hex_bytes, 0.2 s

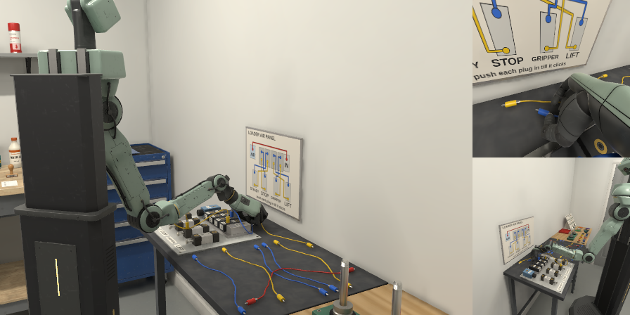R 68 641 1855, 12 88 47, 97 0 -25, 13, tips 22 34 129, 23 79 131, 8 53 89, -14 49 79. Base. Camera 651, 0 19 98, 100 0 0

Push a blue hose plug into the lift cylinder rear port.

80580581F8098037F5E30800800800800800800800800800800800800800800800
